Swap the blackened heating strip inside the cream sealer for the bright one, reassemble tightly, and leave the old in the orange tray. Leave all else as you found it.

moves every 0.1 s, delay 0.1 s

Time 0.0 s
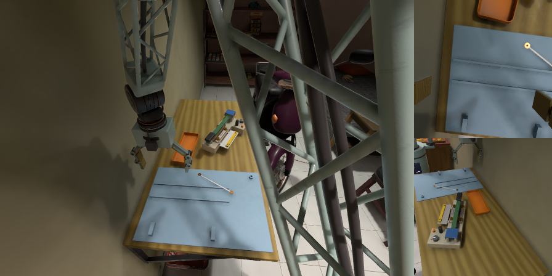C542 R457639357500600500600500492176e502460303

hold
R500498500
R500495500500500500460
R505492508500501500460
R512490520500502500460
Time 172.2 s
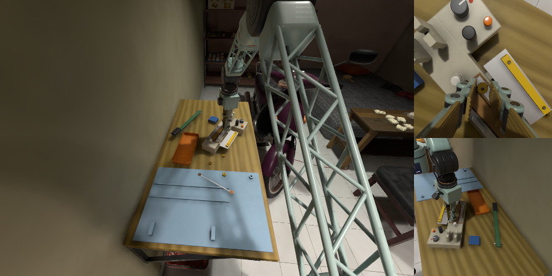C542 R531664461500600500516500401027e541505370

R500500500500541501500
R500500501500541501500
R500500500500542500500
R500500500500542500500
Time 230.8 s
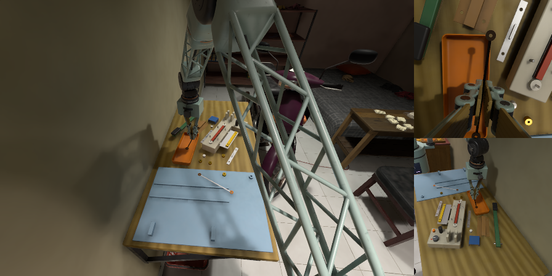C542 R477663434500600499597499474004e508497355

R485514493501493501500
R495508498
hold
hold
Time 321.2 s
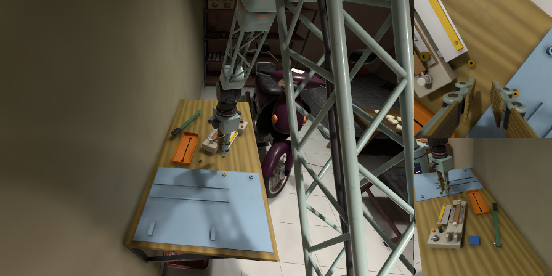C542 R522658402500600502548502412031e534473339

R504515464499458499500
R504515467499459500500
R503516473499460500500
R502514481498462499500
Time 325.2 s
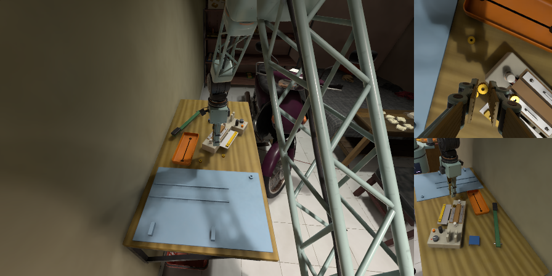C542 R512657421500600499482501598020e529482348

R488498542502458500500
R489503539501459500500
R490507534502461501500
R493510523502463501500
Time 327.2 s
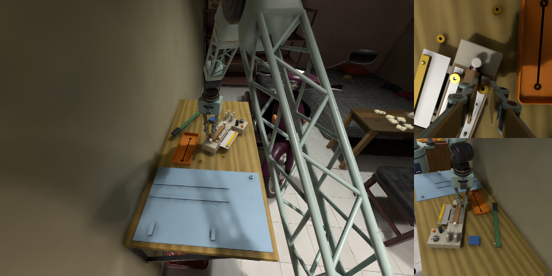C542 R505664444500600500405500530020e525498361

R500502500500530500500
R500502500500539500500
R500502500500542500500
R500502500500543500500
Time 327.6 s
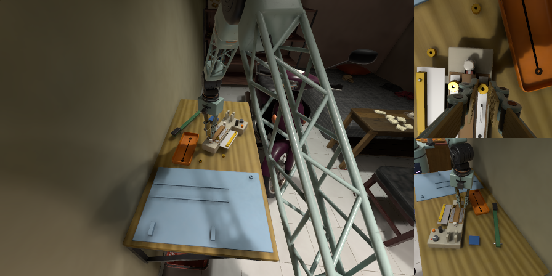C542 R505664444500600500421500562020e525498361

R500502500500543500500
R500502500500542500500
R500502500500542500500
R500502500500542500500
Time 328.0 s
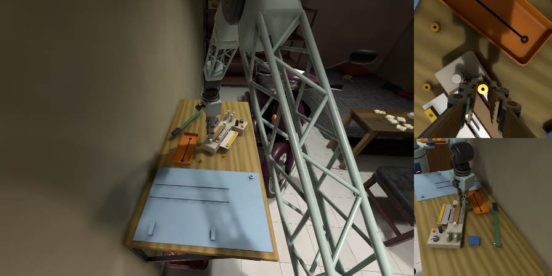C542 R505664444500600500473500596020e525498361

R500502500500542500500
R500502500500542500500
R500502500500542500500
R500502500500542500500
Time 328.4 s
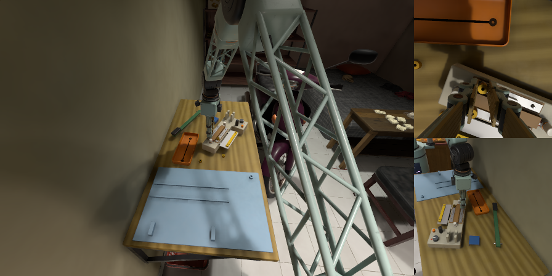C542 R505664444500600500534500594020e525498362

R500502500501542500500
R500502500500543500500
R500502500500543500500
R500501500500542500500
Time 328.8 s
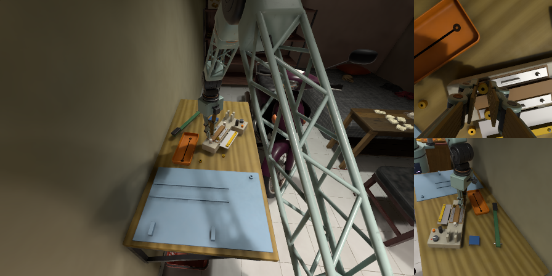C542 R505664444500600500582500557020e525498362

R500501500500542500500
R500501500500542500500
R500501500500542500500
R500501500500542500500
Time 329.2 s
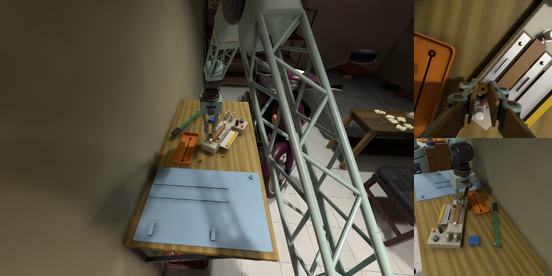C542 R505664444500600500600500498020e525498361

R500501500500541500500
R500501500500541500500
R500501500500542501500
R500501500500542501500
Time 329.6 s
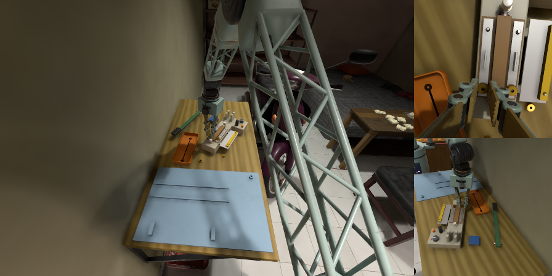C542 R505664444500600500580500440020e525498361

R500501500500542500500
R500501500500541500500
R500501500500541500500
R500501500500542500500
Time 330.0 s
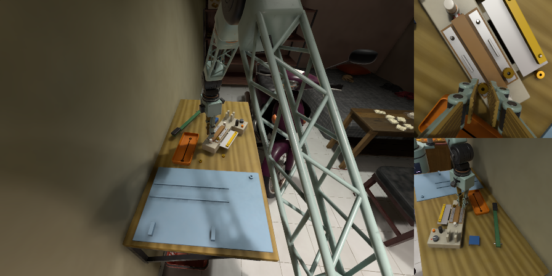C542 R505664444500600500530500404020e525498361

R500501500500542500500
R500501500500541501500
R500501500500541501500
R500501500500542500500
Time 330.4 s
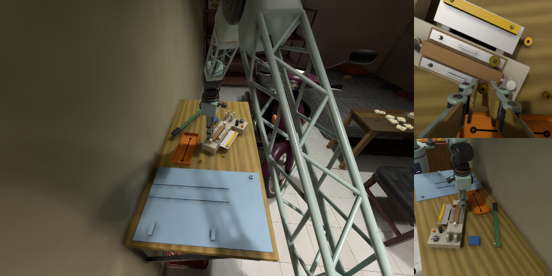C542 R505664444500600500468500405020e525498361

R499501500500537500510
R500501500500521500507
hold
hold
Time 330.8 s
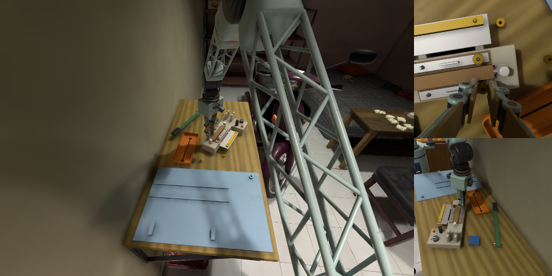C542 R505664444500600500427500432020e525497361

R500500500500494500500
R499500500500479500500
R499500500500465500500
R500500500500459500500
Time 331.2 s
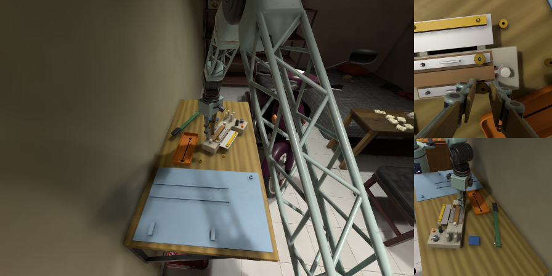C542 R505665444500600500436500423027e525498361

R500500500500458500500
R500500500500458500500
R500500500500458500500
R500500500500458500500
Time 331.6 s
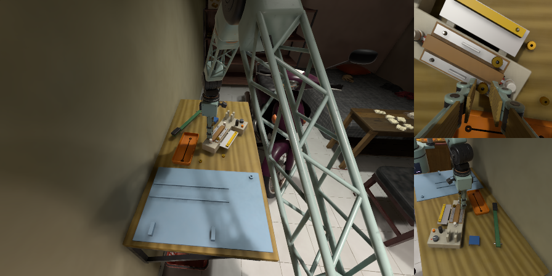C542 R505665444500600500493500400027e525498361

R500500500500459500500
R500500500500459500500
R500500500500458500500
R500500500500458500500
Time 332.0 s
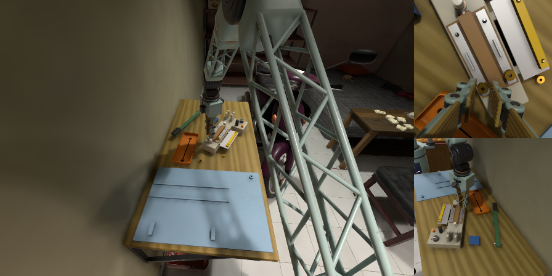C542 R505665444500600500552500415027e525498361

R500499500500459500500
R500500500500459500500
R500500500500459500500
R500500500500458500500
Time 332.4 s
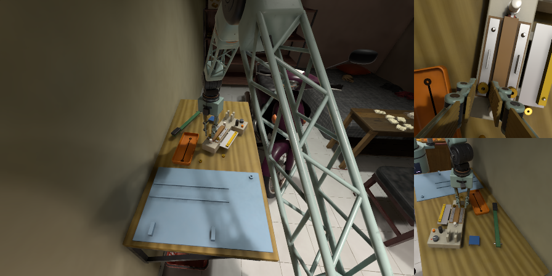C542 R505664444500600500592500461027e525498361

R500500500500458500500
R500500500500458500500
R500500500500459500500
R500499500500459500500
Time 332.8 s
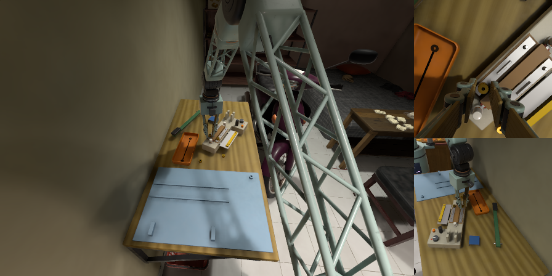C542 R505664444500600500597500523027e525498361

R500500500501459500500
R500500500501458500500
R500500500500458500500
R500500500500459500500
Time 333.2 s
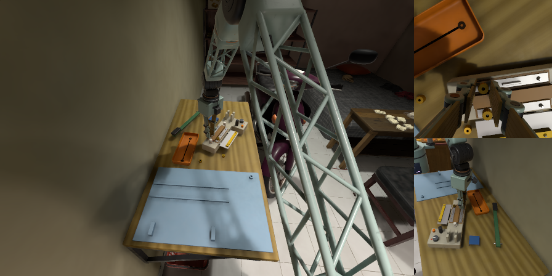C542 R505664444500600500566500575027e525497361

R500500500500459500500
R500499500500459500500
R500500501500459500500
R500500500500458500500
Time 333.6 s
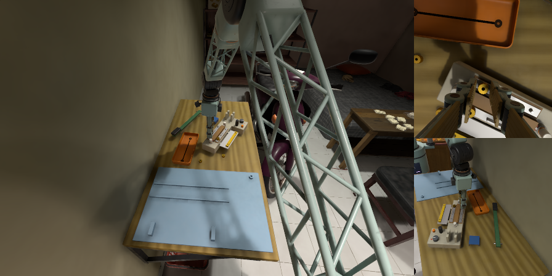C542 R505664444500600500510500600027e525498361

R500500500500458500500
R500500500500458500500
R500500500500458500500
R500500500500459500500
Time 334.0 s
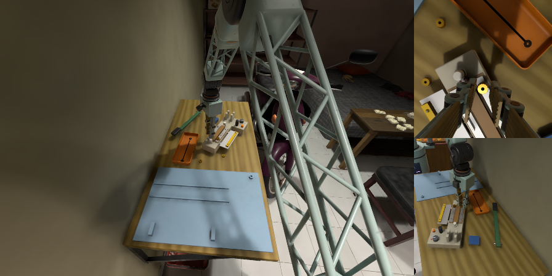C542 R505664444500600500449500586027e525498361

R500499500501459500500
R500500500500459500484
R500500499500470500500
R500501500500486500500
